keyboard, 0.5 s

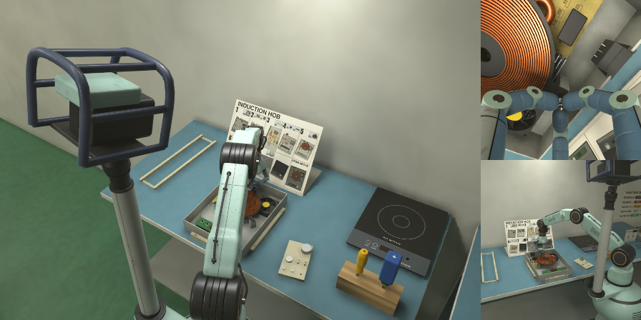R 7 1134 1189, 0 100 -1, 56 1 83, 6, tips 0 -11 132, 10 5 132, -10 5 132. Base. Camera 1201, -3 64 77, 100 4 0

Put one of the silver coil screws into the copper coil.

> f14 x2
